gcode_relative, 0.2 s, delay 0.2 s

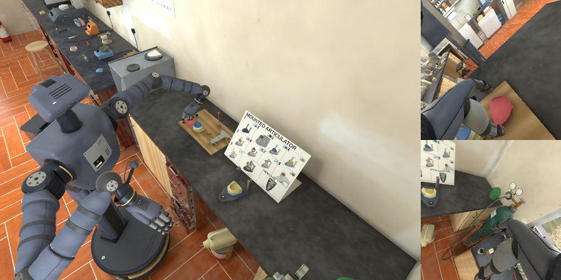R 472 -189 1169, 0 0 -100, 100 0 0, 96, tips 15 -12 123, 21 106 124, 4 106 125, -13 107 122, -28 104 102. L 280 618 899, -1 -1 -100, 65 76 -2, 78, tips 15 0 124, 24 -93 126, 7 -93 125, -10 -40 66, -21 -39 59. Base. Camera 780 -496 1973, -21 65 -73, 95 30 -1

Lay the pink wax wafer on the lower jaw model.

T2 G91 G1 X0.0 Y0.0 Z0.0 A0.0 B0.0 C0.0 S77.6
